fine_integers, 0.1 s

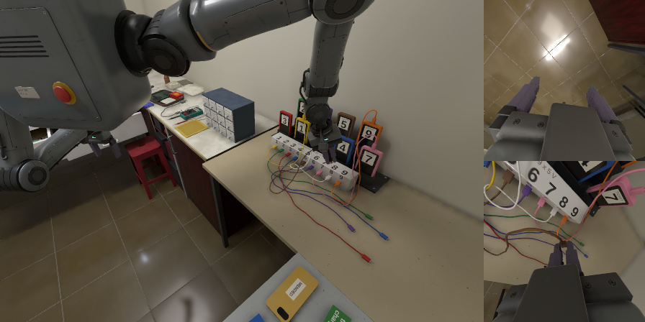R 204 -668 178, 8 -37 -93, 12 -92 37, 11. L 247 305 85, 0 0 -100, 0 -100 0, 94. Base. Camera -455 -503 672, 76 18 -62, 19 -98 -5
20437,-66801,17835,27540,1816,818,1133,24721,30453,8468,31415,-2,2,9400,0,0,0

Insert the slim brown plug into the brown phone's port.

23962,-67100,20527,27664,133,2391,30,24712,30452,8478,31416,-2,1,9400,-4,4,0
